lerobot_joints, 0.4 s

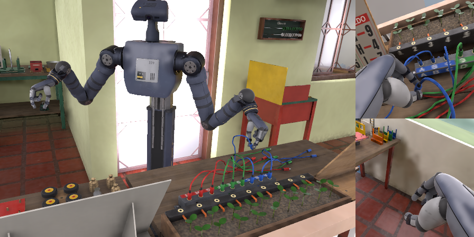R joints -11 37 32 140 30 -89 51, 419 -413 214, 36 16 -92, 74 -65 17, 15, tips 15 25 124, 15 68 126, 6 43 74, -10 40 66, -21 39 59. L joints -12 14 64 128 31 -92 19, 289 559 130, 26 -14 -95, -54 -84 -3, 2, tips 13 -35 125, 16 -59 127, 7 -45 63, -10 -43 57, -22 -42 51. Torso joints 720. Base. Camera 1451 557 611, -91 -26 -32, -29 96 4
{"right_j1.pos": -11.3, "right_j2.pos": 36.6, "right_j3.pos": 31.9, "right_j4.pos": 139.9, "right_j5.pos": 30.4, "right_j6.pos": -88.6, "right_j7.pos": 51.0, "right_grip.pos": 16, "right_thumb_x.pos": 15.3, "right_thumb_y.pos": 25.4, "right_thumb_z.pos": 124.3, "right_index_x.pos": 15.4, "right_index_y.pos": 68.3, "right_index_z.pos": 125.7, "right_middle_x.pos": 6.4, "right_middle_y.pos": 43.3, "right_middle_z.pos": 74.0, "right_ring_x.pos": -10.1, "right_ring_y.pos": 40.5, "right_ring_z.pos": 65.7, "right_little_x.pos": -21.1, "right_little_y.pos": 39.4, "right_little_z.pos": 59.1, "left_j1.pos": -11.8, "left_j2.pos": 14.4, "left_j3.pos": 64.4, "left_j4.pos": 127.8, "left_j5.pos": 30.8, "left_j6.pos": -92.0, "left_j7.pos": 18.5, "left_grip.pos": 2, "left_thumb_x.pos": 12.6, "left_thumb_y.pos": -35.2, "left_thumb_z.pos": 124.8, "left_index_x.pos": 16.2, "left_index_y.pos": -58.7, "left_index_z.pos": 126.6, "left_middle_x.pos": 6.7, "left_middle_y.pos": -45.2, "left_middle_z.pos": 63.2, "left_ring_x.pos": -9.9, "left_ring_y.pos": -42.9, "left_ring_z.pos": 56.7, "left_little_x.pos": -22.2, "left_little_y.pos": -41.6, "left_little_z.pos": 51.5, "t1.pos": 719.5, "forward.pos": 0.0, "left.pos": 0.0, "turn_left.pos": 0.0}

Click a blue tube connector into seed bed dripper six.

{"right_j1.pos": -11.3, "right_j2.pos": 36.6, "right_j3.pos": 31.9, "right_j4.pos": 139.8, "right_j5.pos": 30.4, "right_j6.pos": -88.6, "right_j7.pos": 51.0, "right_grip.pos": 16, "right_thumb_x.pos": 14.9, "right_thumb_y.pos": 25.4, "right_thumb_z.pos": 124.0, "right_index_x.pos": 15.3, "right_index_y.pos": 68.0, "right_index_z.pos": 125.6, "right_middle_x.pos": 6.4, "right_middle_y.pos": 43.4, "right_middle_z.pos": 74.1, "right_ring_x.pos": -9.8, "right_ring_y.pos": 40.8, "right_ring_z.pos": 65.0, "right_little_x.pos": -20.7, "right_little_y.pos": 39.5, "right_little_z.pos": 59.2, "left_j1.pos": -7.1, "left_j2.pos": 11.9, "left_j3.pos": 54.5, "left_j4.pos": 130.2, "left_j5.pos": 28.8, "left_j6.pos": -87.5, "left_j7.pos": 34.4, "left_grip.pos": 0, "left_thumb_x.pos": 15.1, "left_thumb_y.pos": -46.6, "left_thumb_z.pos": 121.3, "left_index_x.pos": 17.6, "left_index_y.pos": -47.6, "left_index_z.pos": 123.2, "left_middle_x.pos": 6.6, "left_middle_y.pos": -45.2, "left_middle_z.pos": 62.7, "left_ring_x.pos": -10.0, "left_ring_y.pos": -43.0, "left_ring_z.pos": 56.8, "left_little_x.pos": -21.9, "left_little_y.pos": -41.5, "left_little_z.pos": 51.5, "t1.pos": 719.6, "forward.pos": 0.0, "left.pos": 0.0, "turn_left.pos": 0.0}
